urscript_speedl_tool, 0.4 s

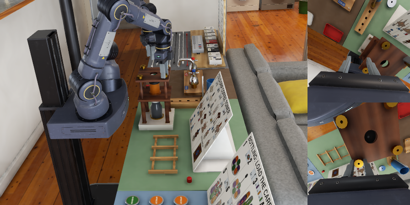R 4 645 1513, 0 100 0, 36 0 93, 27. L -58 615 1691, 0 100 1, 37 1 -93, 48. Base. Camera 933, -3 46 89, 100 7 0

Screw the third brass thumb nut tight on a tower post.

speedl(in_tool([0.000, 0.000, 0.000, 0.00, 0.00, 0.00]), a=5) # right
rq_move(213) # right
speedl(in_tool([-0.071, 0.030, -0.011, -0.01, 0.00, -1.82]), a=5) # left
rq_move(145) # left
set_base([0.000, 0.000, 0.000])
